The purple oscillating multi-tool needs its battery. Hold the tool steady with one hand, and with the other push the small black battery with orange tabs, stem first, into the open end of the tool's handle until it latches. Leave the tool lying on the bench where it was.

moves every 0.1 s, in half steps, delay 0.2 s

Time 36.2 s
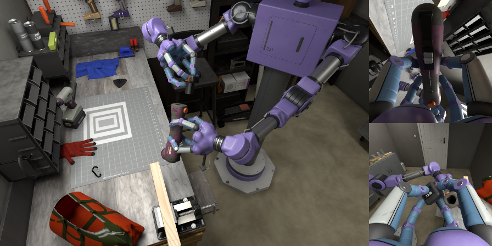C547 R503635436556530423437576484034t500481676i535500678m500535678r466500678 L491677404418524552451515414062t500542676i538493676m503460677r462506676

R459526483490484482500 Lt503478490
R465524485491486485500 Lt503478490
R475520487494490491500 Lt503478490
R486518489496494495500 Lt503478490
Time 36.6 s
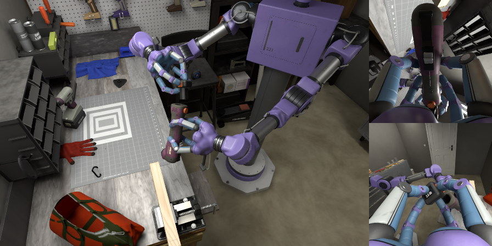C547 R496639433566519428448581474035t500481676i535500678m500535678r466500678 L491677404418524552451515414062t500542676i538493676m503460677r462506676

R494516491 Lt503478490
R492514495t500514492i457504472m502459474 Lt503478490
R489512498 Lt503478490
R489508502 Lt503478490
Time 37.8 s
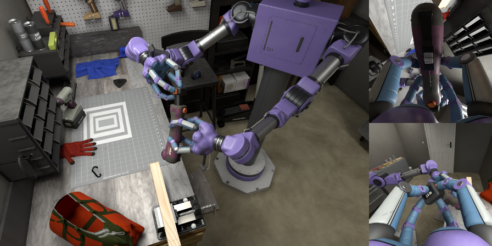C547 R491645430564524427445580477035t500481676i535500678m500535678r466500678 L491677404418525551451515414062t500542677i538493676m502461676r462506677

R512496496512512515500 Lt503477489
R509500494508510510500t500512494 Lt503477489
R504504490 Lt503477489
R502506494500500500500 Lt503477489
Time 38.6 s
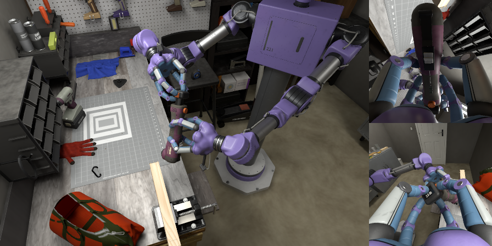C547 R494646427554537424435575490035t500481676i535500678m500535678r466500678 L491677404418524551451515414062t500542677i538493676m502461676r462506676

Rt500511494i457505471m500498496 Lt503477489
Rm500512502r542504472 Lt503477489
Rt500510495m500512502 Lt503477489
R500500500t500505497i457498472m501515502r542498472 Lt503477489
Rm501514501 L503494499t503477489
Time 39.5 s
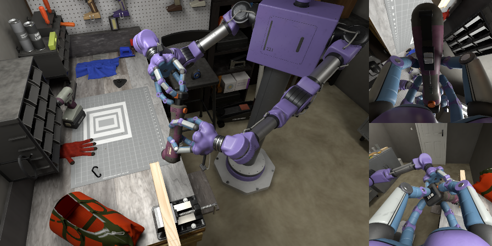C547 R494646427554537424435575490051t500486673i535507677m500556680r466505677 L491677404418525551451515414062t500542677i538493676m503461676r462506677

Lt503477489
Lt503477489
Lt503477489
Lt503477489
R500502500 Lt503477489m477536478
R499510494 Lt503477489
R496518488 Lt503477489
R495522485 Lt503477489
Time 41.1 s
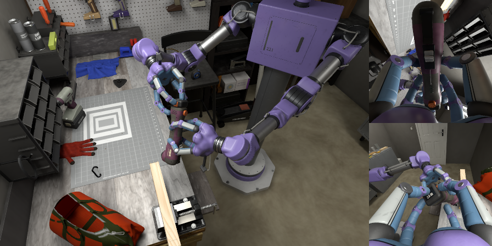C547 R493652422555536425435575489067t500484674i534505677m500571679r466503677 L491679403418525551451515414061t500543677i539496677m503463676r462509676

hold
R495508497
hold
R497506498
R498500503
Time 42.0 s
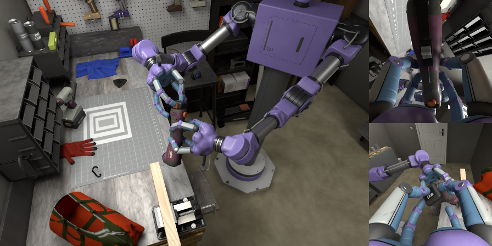C547 R493654421555536425435576489075t500485674i535506677m500579678r466504677 L491678403418525551451515414052t500540675i539491676m512468674r471515673

R500492507
Rr542497472
Rt500502499i457496472
hold
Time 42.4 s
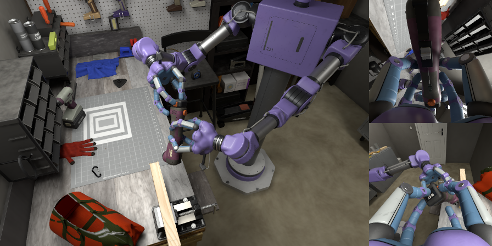C547 R493652423554537425435575490073t500487673i535507677m500579678r466506677 L491677404418524552451514414052t500539675i538490676m512467674r471514673

hold
R499500502i472497486r527498486
R498504499t500501500i495500498r505500498 Lt500482492m489530483
Rt500498500i501500500m500502500r499500500
R498500503t500496500i503500500m500504500r497501500
R491488518t500487501i507499499m500508500r492500500
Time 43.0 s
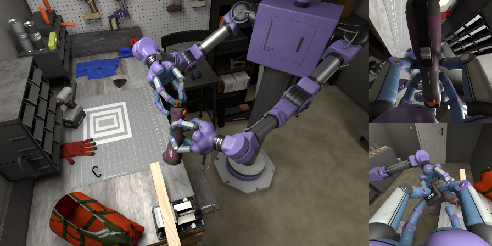C547 R493652423554537425435575490073t500487674i536507678m500579678r465506678 L491677404418524551451514414052t500539675i538490676m512467674r471514673

R483478534t500464503i520496499m500518500r478497500 L503494499502500501500
R478470545499498497500t500458505i532495500m500524501r469495501
R482468548499494490500t500458504i536495501m500521500r463496501
R493462545500490478500t500468501 L500496500
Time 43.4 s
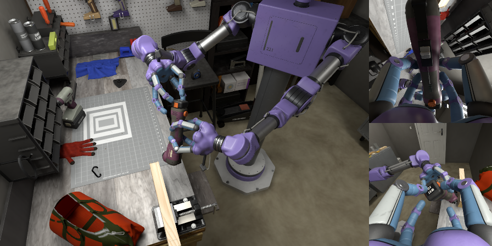C547 R492651425554537424435575490090t500476675i542506678m500585678r460506678 L491677403418524552451515414052t500539675i538490676m511467674r471514673

R506456542500486469500t500480500r486499500
R521452537501482461500
R528450534500478455500
R532452532498474454500m500497500r499499500 L501494498495500504500
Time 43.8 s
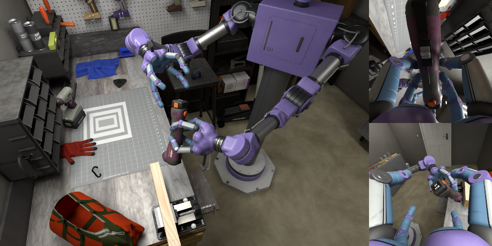C547 R490642436563529428446583486168t500422679i580501679m500610679r420501679 L491677403418524552451515414052t500539675i538490676m511467674r471514673

R531454529498474454500m500494500 L503494495491502506500
R529456528499472457500m500492500 L506494494488502507500i466512482r524485486
R527458529497472456500m500492500 L507492493487502509500
R523458527497470456500m500492500 L507492493485502512500
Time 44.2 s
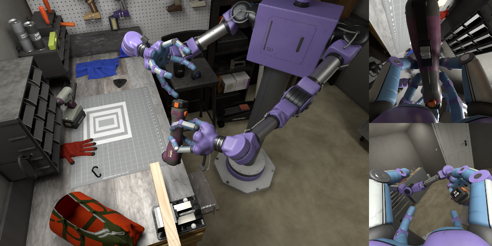C547 R496631443580505440479596480168t500419679i581500679m500606679r419500679 L491677403417523551450512414052t500539675i538490676m511467674r471514673

R519462526496470457500m500491500 L506492490481502514500
R516464527495468459500m500491500 L506494490480502516500
R512466526495468459500m500491500 L506494490479504515500
R507466526495468459500m500491500 L505494492478504517500
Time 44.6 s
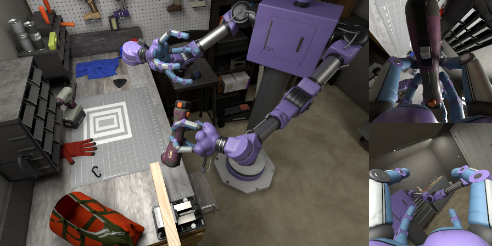C547 R501621449588477459514596478157t500419679i581500679m500595679r419500679 L492676401416522550448499414052t500539675i538490676m511467674r471514673

R503468525494466461500m500492500 L506492490478502517500
R497470527491464461500 L505494492478502517500
R494472527491464461500 L504492490478502517500
R490474527490462463500 L504492490477502518500
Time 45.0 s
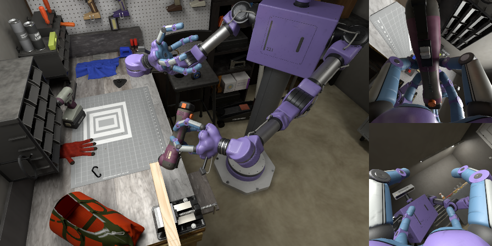C547 R503613456585450481547587482146t500419679i581500679m500584679r419500679 L493676399415520549448480417052t500539675i538490676m511467674r471514673

R485476528488462466500 L504492490477500518500i466513482m491530483r524484486
R479480525487462468500 L502494489478500517500
R477482525487460468500 L500494493478500517500
R475486524484460469500 L500494493477500518500
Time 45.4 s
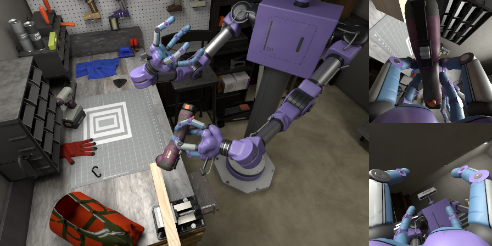C547 R500607463570429506571570493143t500419679i581500679m500582679r419500679 L494675397413518547450461423052t500538675i538489676m511467674r471514673

R472490522483460470500 L500494493477500518500
R468494520482460472500 L500494493478500517500
R467496519478460474500 L500492493478500517500
R466500516477460476500 L498492492477498518500
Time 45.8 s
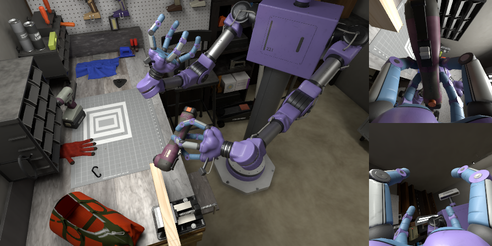C547 R494604468551419529583555507143t500419679i581500679m500582679r419500679 L494675395412515545455445429052t500538675i538489676m511467674r471514673

R464504512477460476500 L497492493477498518500i466515482m492531482
R462508511475460477500 L496494495478498517500
R462508507472460480500 L494494494478498517500
R461512501470460481500 L494494491478496517500
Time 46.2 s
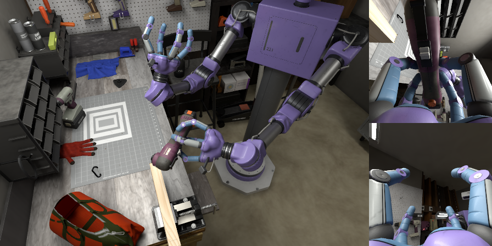C547 R484604473520419555587540528143t500419679i581500679m500582679r419500679 L493674393410511542464428441052t500538675i538489676m511466674r471514673

R461516499470462481500 L493492493477496518500
R463518495469462482500 L492494495475496517500
R463520491467462481500 L490496494476494515500
R462522485466464483500 L488494492477494514500
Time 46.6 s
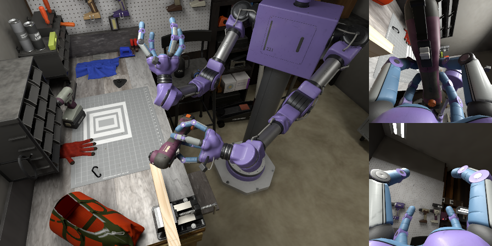C547 R475607474491432572582536544143t500419679i581500679m500582679r419500679 L491673392408506538474416452052t500538675i538489676m511466674r471514673

R465522480463466484500 L487492494477494514500
R467524474463466484500 L484492495478494512500i466516483r525484486
R472524470463466484500 L484494495481494512500
R473526464462468485500 L486494496483494508500
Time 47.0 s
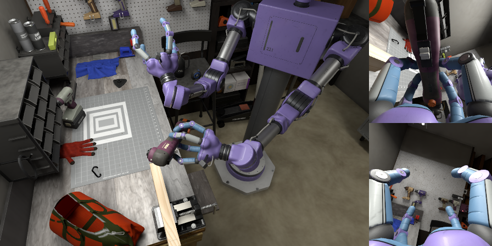C547 R465613471463454581574539556143t500419679i581500679m500582679r419500679 L489673390406503534485407466052t500538675i538489676m511466674r471513673

R477526457460468484500 L488494497486494508500
R481526452460470484500 L489492498487494506500
R487524446460470484500 L491492499490496505500i466517482m493532481r525484485
R490526441459470483500
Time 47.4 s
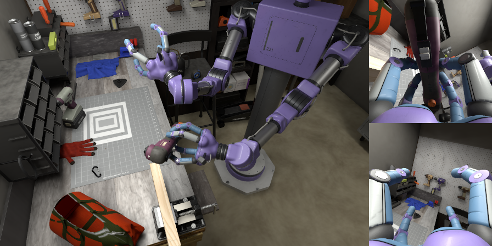C547 R459619465443478579566546560143t500419679i581500679m500582679r419500679 L486673389405501530491403476052t500538675i538488676m511466674r471513673

R498526437459470483500
R502522433459472483500 L501496498
R508522427458474480500
R515520424459474479500 Lt500484493r525483485
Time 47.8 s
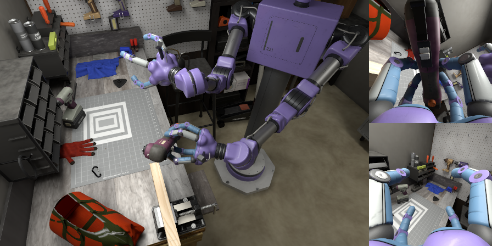C547 R456626450425511565558558557143t500419679i581500679m500582679r419500679 L484672389404500528494402480052t500537675i538488676m511466674r471513673

R523518420459474479500
R529518417459474479500
R536518414458476476500
R545518415459478474500
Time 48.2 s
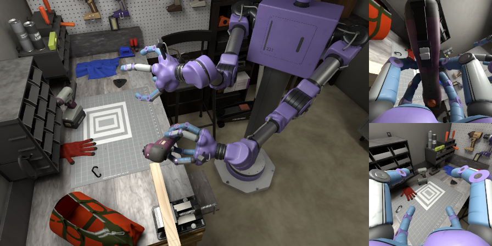C547 R458632433419539543558566549143t500419679i581500679m500582679r419500679 L484672388404500528494402480052t500538675i538488676m511466674r471513673

R551518416461478473500
R557518418463478472500
R562518421466478471500
R566520426467480470500
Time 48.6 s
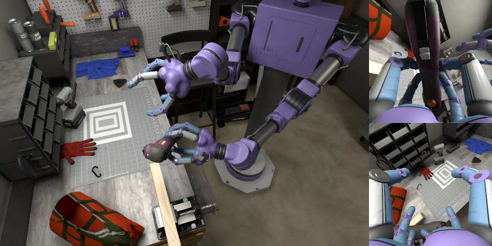C547 R468637414423563515563567539143t500419679i581500679m500582679r419500679 L484672388404500528494402480052t500538675i538488676m511466674r471513673

R569520432470484469500 Li466518483m494533481
R565520442476486471500
R557520451481488474500
R543518466484490480500
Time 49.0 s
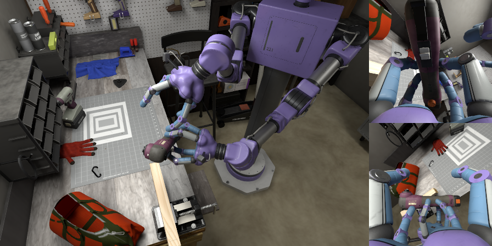C547 R482642396438578489572561533143t500419679i581500679m500582679r419500679 L484672388404500528494402480052t500538675i538489676m511466674r471513673

R533514478488492485500
R518508490494496491500
hold
hold
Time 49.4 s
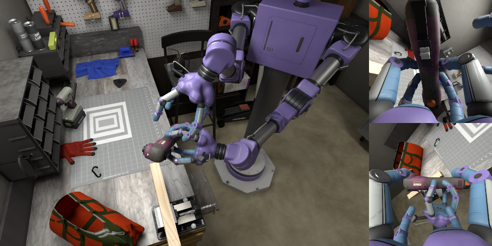C547 R492645388451584477578554531143t500419679i581500679m500582679r419500679 L484672388404500528494402480052t500537675i538489676m512466674r471513673

hold
hold
R500500500
R498506496t500503500i495500500m500495500r504500500
R492518490501502498500
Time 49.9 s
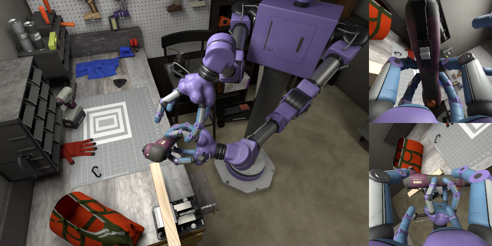C547 R494646387454585475579553531143t500419679i581500679m500582679r419500679 L484672388404500528494402480052t500537675i538489676m512466674r471513673

R485530486502502497500t500503500i495500500m500495500r504500500
R483538482502502497500t500502500i495500500m500495500r504500500
R479542482t500502500i495500500m500495500r504500500
R474544481501500498500t500497500i495500500m500495500r505500500 Li466519482
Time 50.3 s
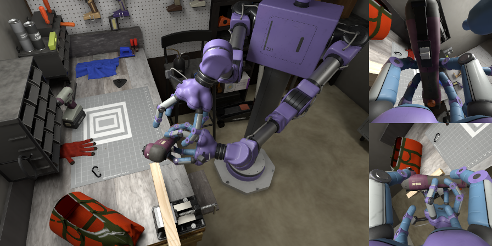C547 R492649385454586476580551531136t500422679i577500679m500577679r422500679 L484672388404500528494402480052t500537675i538489676m512466674r471513673

R470546483i495500500m500495500r505500500
R472542485i495500500m500495500r505500500
R477536488i495500500m500495500r505500500
R480528490i495500500m500495500r505500500
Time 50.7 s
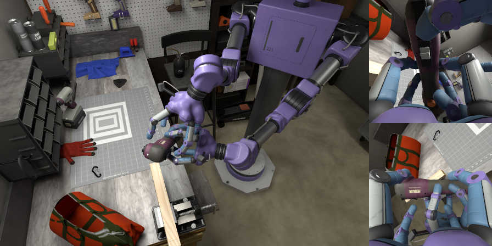C547 R486660381456587478581549531131t500420679i570500679m500571679r428500679 L484672388404500528494402480052t500537675i538489676m512466674r471513673

R484520495i495500500m500495500r505500500
R492508497i495500500m500495500r505500500
Ri495500500m500495500r505500500
Ri495500500m500495500r505500500
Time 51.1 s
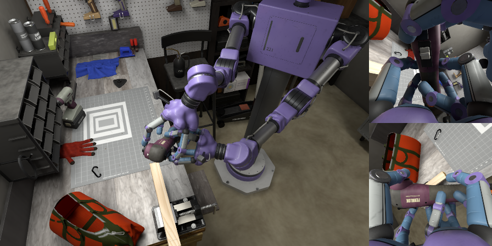C547 R482666379455587478581550531126t500420679i564500679m500565679r434500679 L484672388404500528494402480052t500537675i538489676m512466674r471513673

Ri495500500m500495500r505500500
Ri495500500m500495500r505500500
Ri495500500m500495500r506500500
Ri495500500m500495500r501500500
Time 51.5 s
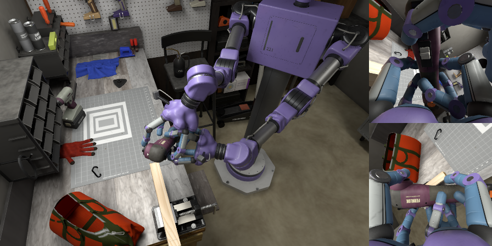C547 R482666379455587477581550531120t500420679i559500679m500559679r440500679 L484672388404500528494402480052t500537675i538489676m512466674r471513673

Ri495500500m500495500
Ri495500500m500495500
Ri495500500m500495500
Ri495500500m500495500
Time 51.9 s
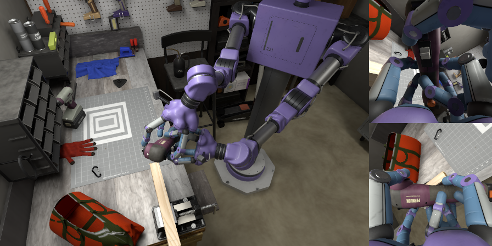C547 R482666379455587477581550531114t500420679i553500679m500553679r441500679 L484672388404500528494402480052t500538675i538489676m512466674r471513673

Ri495500500m500499500
Rt500501500i499500500m500498500r502500500
Rt500514499i483500494m500482494r519500495
Rt500527497i468500486m501466486r535500488
Rt500533494i458500479m501457479r544500481
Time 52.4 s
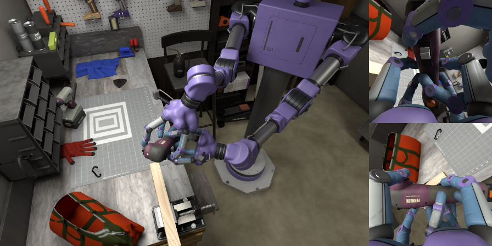C547 R482666379455587477581550531112t500420679i549500679m499551679r441500679 L484672388404500528494402480052t500538675i538489676m512466674r471513673

Rt500526495i460503480m503462481r539496484 Lt499485493m491533480
Rt500513497i463506482m505467484r530496487
Rm507471485
Rr529495487
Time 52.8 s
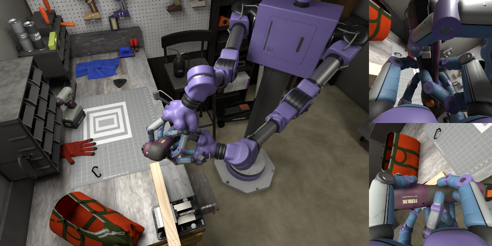C547 R482666379456587478581549531075t500443677i542493676m494538675r456505675 L484672388404500528494402481052t500538675i539490676m513466674r472512673

Ri464508482
Rr529494487
Ri464509482m508471486
hold
Lt500492497i480506492m495518492r513496494
Lt500501500i499500500m500501500r501500500
Rm509471486 Lt500502500i502500500m500498500r498500500
Ri464510482r530493487 Lt500504500i503501500m499497500r496499500
Lt500512501i510504500m496488501r482496502
Lt500520503i521509501m491475503r472492505
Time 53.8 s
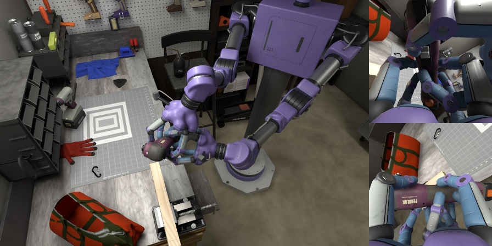C547 R482667379456587478581549531075t500444677i542493676m494538675r456505675 L484671388404500528495402481057t500540675i543487677m515463675r471513673

Li523510501m491472503r475491505
Ri464511481m510470485 Lt500510502i518510501m489483502r484493503
Li504505501m493496501r492496502
Rr530492486 Lt500502500i497502500m496502500
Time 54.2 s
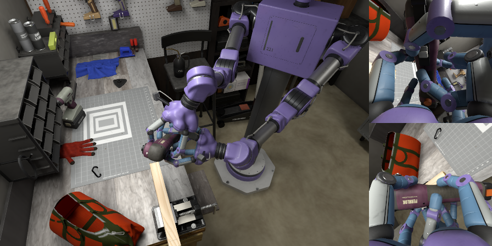C547 R482667379456587477581550531074t500444677i542493677m494538675r456505675 L484671388404500528495402481102t500559678i564497678m506437678r444504678

Li495500500m499503500r498499500
Ri463512481 Lr499499500
Li498500500
hold
Rm511470484 L510500499
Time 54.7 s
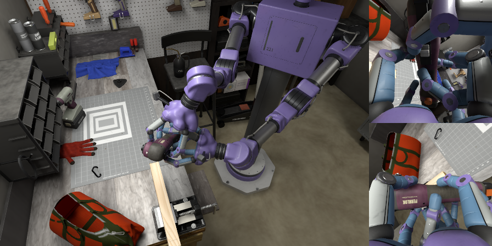C547 R482667379456587477581550531074t500444677i542493677m494538675r456505675 L484672388404500528495402481104t500562679i563500679m500438679r438500679

L528500494
R497498505503498499500i463513481m511470485 L549500486
R488506511507492500500r530491487 L564500481
R484522521513484501500m512470485 L575500479
R488536526519478503500r530491486 L583498474
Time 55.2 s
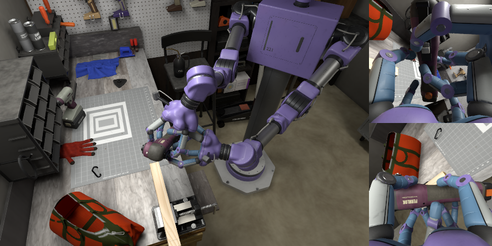C547 R481667379456587477581549532074t500444677i542493677m494538675r456505675 L490672387404500528494402481104t500562679i563500679m500438679r438500679

R501552524524474503500 L586498469
R518560521528472501500 L585500464
R533568519529472499500i463514481 L583500458
R541570517531472500500m513470484 L582498453
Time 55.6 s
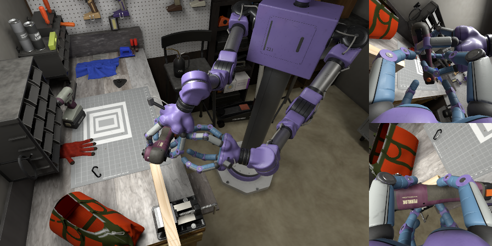C547 R479675384458589482574545549074t500444677i542493677m494538675r456505675 L507672381404500527494402481104t500562679i563500679m500438679r438500679

R546572517531472500500 L581498452
R547574516529472499500r530490486 L579500451
R541578517525476497500 L579500451
R533582519521480497500m514470484 L578500452
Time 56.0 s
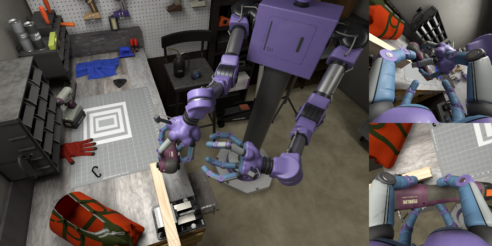C547 R487692388461592492561532572074t500444677i542493677m494538676r456505675 L524672372404500528494402481104t500562679i563500679m500438679r438500679

R522578521518484497500i463515480 L574500455
R510568521515488498500 L569498459
R499554516510492499500 L559498464
R495542511504494500500 L543500473
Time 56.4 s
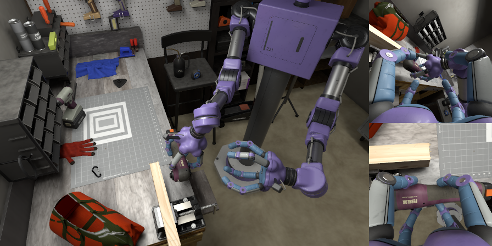C547 R494711392464593501549518585074t500444677i542493677m494538676r456504676 L541672361404500528494402481104t500562679i563500679m500438679r438500679

R496532507 L527500484
R500528504m515470484r530490486 L513500491
R500524500502500501500i463516480 L504500498
R503522499
